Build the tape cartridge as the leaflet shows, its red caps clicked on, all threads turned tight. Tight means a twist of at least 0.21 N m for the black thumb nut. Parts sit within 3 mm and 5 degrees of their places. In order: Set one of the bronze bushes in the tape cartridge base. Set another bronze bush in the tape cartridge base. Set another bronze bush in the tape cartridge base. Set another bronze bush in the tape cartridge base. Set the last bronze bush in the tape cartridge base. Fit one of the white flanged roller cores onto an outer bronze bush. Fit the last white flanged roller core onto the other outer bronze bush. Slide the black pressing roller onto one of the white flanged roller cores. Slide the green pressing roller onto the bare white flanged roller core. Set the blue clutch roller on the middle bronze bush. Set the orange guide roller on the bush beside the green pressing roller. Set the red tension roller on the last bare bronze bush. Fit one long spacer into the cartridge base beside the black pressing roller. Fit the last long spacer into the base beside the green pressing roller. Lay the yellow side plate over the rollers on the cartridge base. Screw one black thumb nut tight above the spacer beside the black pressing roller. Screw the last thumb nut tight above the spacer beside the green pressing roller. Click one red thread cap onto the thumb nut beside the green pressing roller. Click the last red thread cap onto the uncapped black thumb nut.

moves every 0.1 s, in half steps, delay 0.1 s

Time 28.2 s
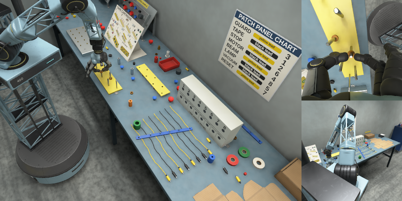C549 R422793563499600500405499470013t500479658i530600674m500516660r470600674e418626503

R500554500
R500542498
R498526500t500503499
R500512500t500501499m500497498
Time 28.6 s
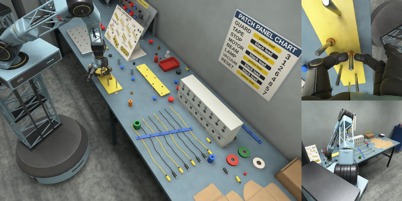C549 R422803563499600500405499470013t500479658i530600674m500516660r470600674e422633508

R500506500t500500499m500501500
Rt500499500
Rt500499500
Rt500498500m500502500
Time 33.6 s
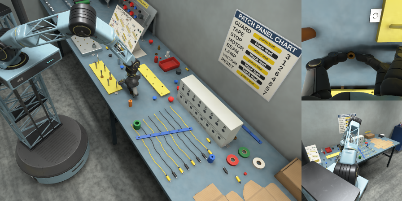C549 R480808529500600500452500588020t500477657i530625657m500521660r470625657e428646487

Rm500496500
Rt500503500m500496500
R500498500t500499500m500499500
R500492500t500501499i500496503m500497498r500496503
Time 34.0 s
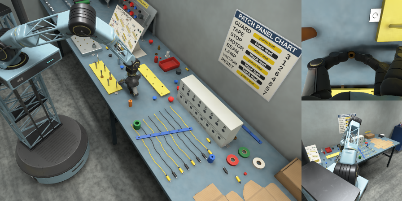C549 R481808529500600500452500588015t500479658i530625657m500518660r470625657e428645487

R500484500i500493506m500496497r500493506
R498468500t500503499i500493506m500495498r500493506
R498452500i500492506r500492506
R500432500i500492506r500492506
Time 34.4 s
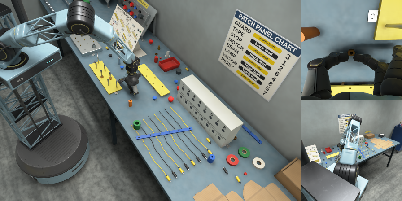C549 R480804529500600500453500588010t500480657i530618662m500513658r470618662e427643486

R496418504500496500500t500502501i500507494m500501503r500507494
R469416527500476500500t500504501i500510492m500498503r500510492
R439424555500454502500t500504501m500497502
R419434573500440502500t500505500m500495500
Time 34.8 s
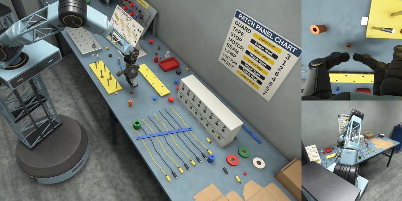C549 R477788533500600500443500582006t500483658i530622659m500512660r470622659e420632484

R415442576500434500500t500505500m500495500
R413462578500432500500t500505500
R413482580500432502500t500504500m500498500
R413498580500432502500t500500499m500498499
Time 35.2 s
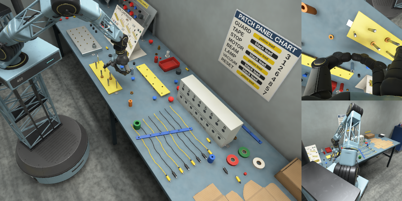C549 R461778546501600500415501553000t500487658i530624657m500508661r470624657e414621488

R413502578500432502500t500501498i500496503m500495497r500496504e503502528
R411508580500430500500i500493506r500493506e509508534
R411516578500432500500t500502499i500493506m500496498r500493506
R417522574500436502500i500494505
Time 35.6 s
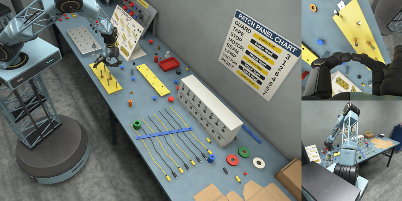C549 R441779565501600500400501499000t500487658i530620661m500507660r470620661e414621495

R425522567502444502500i500493505r500495503
R441522551502456500500r500496503
R457520537500468500500i500495503r500495503
R476514522500482502500t500501499i500497502r500496503
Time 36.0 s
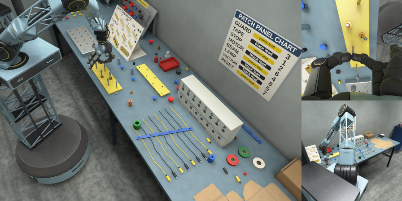C549 R429783577500600500406500466000t500488658i530613666m500507660r470615665e417624505

hold
Rm500497498
hold
Rm500498498
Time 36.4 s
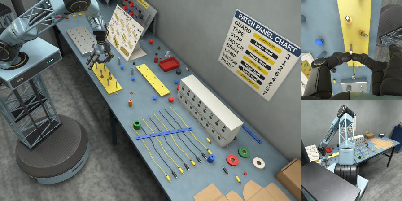C549 R426784580499600500409499458000t500487658i530611668m500507660r470611668e418626507

R504498494500506498500t500498500i500504498m500503500r500503498
R510496488502516498500t500491501i500510493m500511500r500509493
R518494482502526500500t500487500i500513490m500516500r500513490
R528494475500536500500t500488500m500514500r500511491
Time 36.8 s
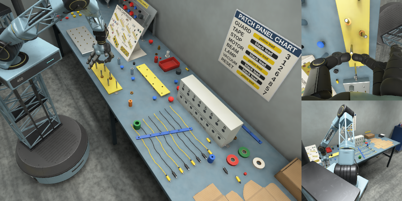C549 R427784578500600500406501465005t500483658i530617664m500512660r470616664e417625507

R539492467500550500500
R543492461500560500500
R547492455500564500500t500499500i500501499m500501500
R549494455500564500500
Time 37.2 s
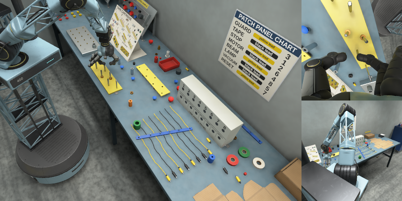C549 R435783571500600500400500501026t500474657i530624657m500524660r470624657e415622504

R549494457500566500500
R549496457500566500500
R549496455500566500500
R549500455500566500500
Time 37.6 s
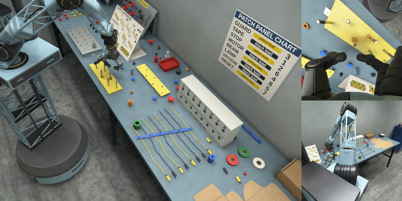C549 R445782562500600500412500547026t500474658i530625657m500524660r470624657e414620501

R547504455500566500500
R547508455500566500500
R549512455500566500500
R549516457500566500500
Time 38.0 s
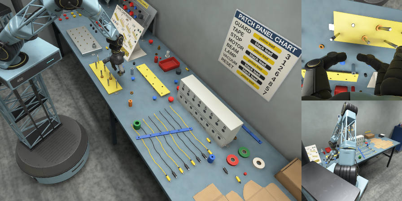C549 R453782554500600501439500579026t500474658i530625657m500524660r470624657e413620499

R549518457500566500500
R549518457500566500500
R547518455500566500500
R547518455500564500500
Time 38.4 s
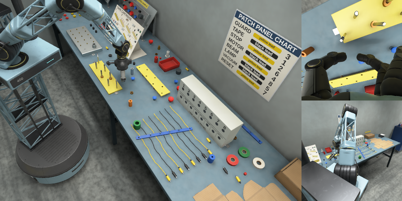C549 R465786544500600501489499599026t500474658i530625657m500524660r470624657e415622499

R549518455500564500500
R547520457500564500500
R545524459498562500500
R541526463498556500500
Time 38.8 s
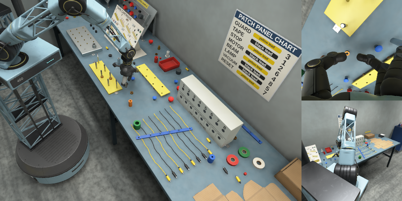C549 R474790534500600501535499594026t500474658i530625657m500524660r470624657e418626499

R533524471500544500500
R522520478500532498500
R510512488500516498500
R502504498
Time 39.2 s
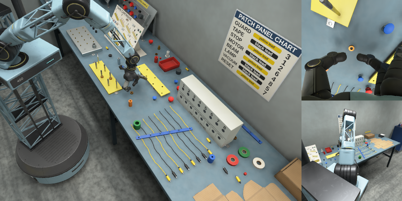C549 R480795529500600500561500579026t500474658i530625657m500524660r470624657e421631500

hold
R500498498500500500500
hold
R500504500
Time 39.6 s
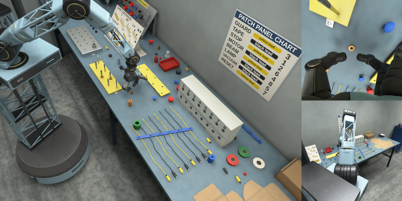C549 R481795528500600501562500579026t500474658i530625657m500524660r470624657e421631500

R500520500
R502538500
R502556500
R500562500
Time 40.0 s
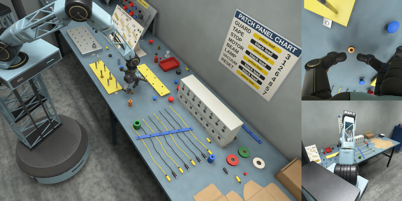C549 R481800529500600501562500579026t500474658i530625657m500524660r470624657e423634501

R498550500
R500528500
R500510500
hold
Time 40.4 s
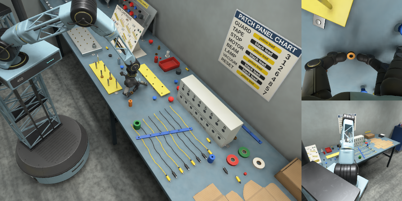C549 R481809529500600500561500579026t500474658i530625657m500524660r470624657e427641502

hold
R500498500t500504501m500497501
R502494500t500505501m500496501
R502494500m500495500
Rt500504500m500495500
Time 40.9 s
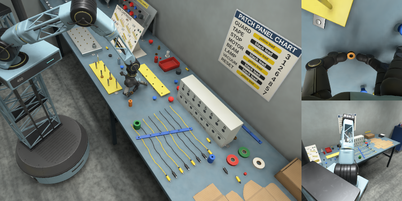C549 R481809529500600500561500579022t500476658i530625657m500522660r470624657e427641502

Rt500503500m500495500
Rt500499499m500499499
R500500498498500500500t500501498i500496503m500496497r500495504
Ri500493506r500493506
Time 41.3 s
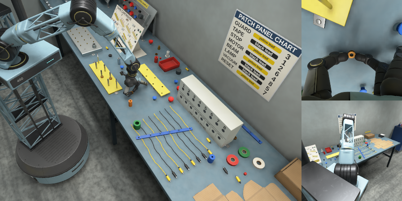C549 R481808529500600500561500579017t500478658i530625657m500518660r470624657e427641502

Rt500503499i500493506m500496499r500493506
Ri500492506r500492506
Rt500502499i500492506r500492506
R498500500m500498499r500492506
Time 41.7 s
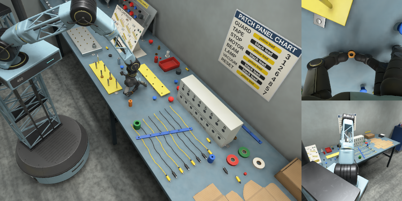C549 R481808528500600500561500579015t500479658i530616664m500517660r470616664e427641503

Ri500494504m500498499r500493505
Rr500495503
Rt500502499m500496499
Rt500503499i500494504r500495503
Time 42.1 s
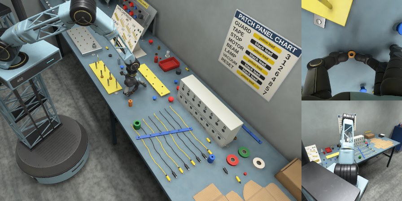C549 R481808529501600500561499579015t500479658i530612667m500518660r470612667e427640503

Ri500493504m500495498r500492505
R500496498i500492505
R500486498i500492505r500492505
R498470498i500492505r500492505
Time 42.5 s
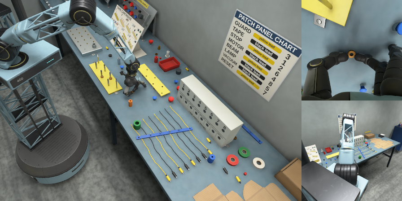C549 R481807529501600501561499579015t500479658i530608669m500517660r470608669e427640502

R500452500
R500430502t500502499i500499500m500497498r500499500
R494418506i500504498r500504497e466444483
R469414527i500506496r500506496e458434499
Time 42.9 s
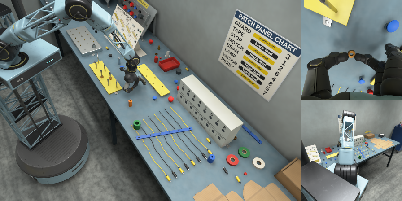C549 R481796529500600500561500579015t500479658i530602672m500517660r470602673e423634502

R443420551500502500500i500506497r500506497
R425426571500504500500i500503498m500496498
R421436575500504502500m500496499
R417460576500504502500
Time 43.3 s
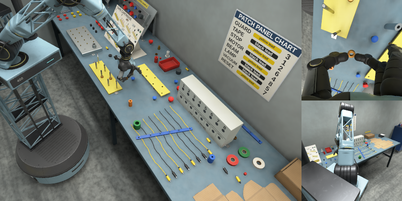C549 R470780540501600500563499578015t500479658i530609669m500517660r470609669e413619505

R413486580500504502500t500503499i500499501m500496498r500499501
R408504584500504502500i500497502m500495498r500497502
R406512584500504502500i500495503m500494497r500496502
R406516582500504502500t500504498
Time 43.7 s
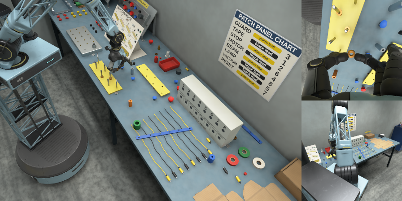C549 R452778557500600500565500576015t500479658i530607670m500517660r470608670e404611518

R408518584500504500500i500496502r500497502
R415518578500504500500i500496502r500496502
R423520571
R439520553502502502500
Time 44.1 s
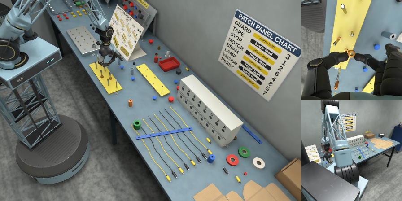C549 R434781573501600499567500574015t500479658i530602673m500517660r470603673e398609534

R457520537
R480514520
Rt500503499i500501500m500496498r500501499
R500500500500500500500i500504498r500504498
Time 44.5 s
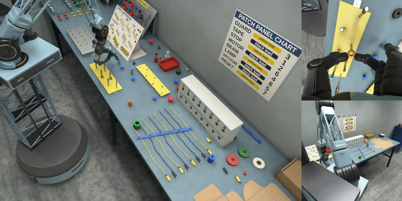C549 R427785580500600500568500573015t500479658i530601673m500517660r470601673e396611543

R500498498i500506497r500506497
Ri500506496r500507496
Ri500505497r500505497
hold
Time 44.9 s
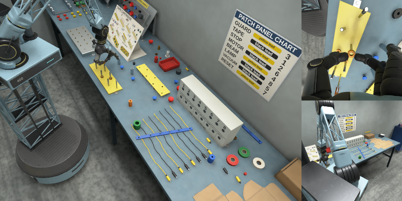C549 R427785580500600500568500573015t500479658i530606671m500517660r470606671e396611543

R500500498
R502504496500496500500
R502508494
R500510496
R500514498
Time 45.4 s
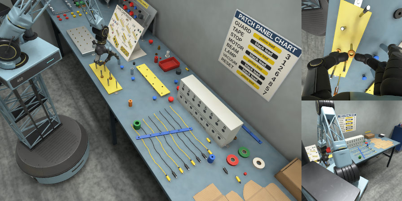C549 R427786580500600500567500575015t500479658i530609669m500517660r470609669e397611543

R498518500
R500522500i500501499m500497498r500501499
R500526500
R500534500
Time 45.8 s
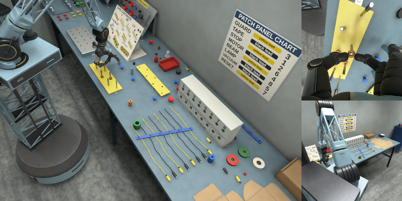C549 R427789580500600500567500575015t500479658i530610669m500517660r470609669e398614545

R498546500
R500552500
R500554500
R500544500
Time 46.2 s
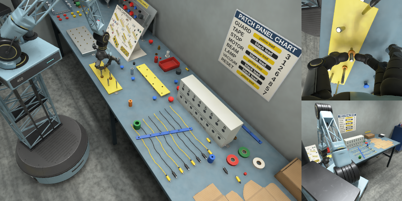C549 R427798580500600500567500574015t500479658i530610668m500518660r470610668e402620550

R498530498
R500514498t500501499m500498499
R500506500t500501500m500499500
Rt500499500m500501500
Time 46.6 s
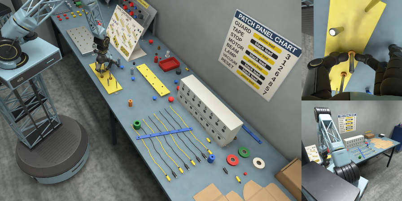C549 R427805580500600500567500574015t500479658i530610668m500518660r470610668e405626553

hold
Rt500498500m500502500
Rt500498500m500502500
Rt500494500m500505500
Rt500496500i500503498r500503498
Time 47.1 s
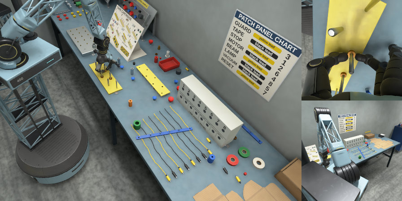C549 R427805580500600500567500575019t500478658i530610668m500520660r470610668e405626553

Ri500509494r500509494
R500498498500498500500i500511492r500511493
R500490498i500509492r500510492
R500478500i500506495r500507494
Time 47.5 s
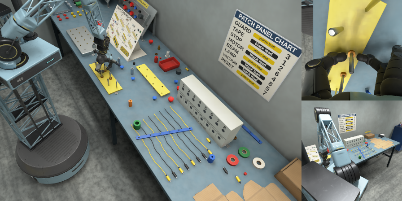C549 R427805580500600500566500575026t500474658i530619662m500523660r470619662e405626553

R498460500
R498446500i500503498
R500428498
R500418490500504500500r500501499
